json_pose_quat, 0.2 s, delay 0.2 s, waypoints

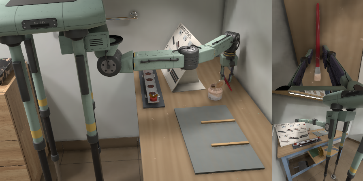R 890 150 18, 0 0 -100, -98 19 0, 30. Base. Camera 150 -1249 809, 13 86 -49, 98 -17 -4
{"arm": {"position": [0.890, 0.150, 0.018], "rotation": [0.000, 0.637, -0.771, 0.000], "gripper": 0.030}, "base": [0.000, 0.000, 0.000]}

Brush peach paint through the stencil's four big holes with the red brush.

{"arm": {"position": [0.891, 0.149, 0.017], "rotation": [0.001, 0.635, -0.773, 0.000], "gripper": 0.000}}
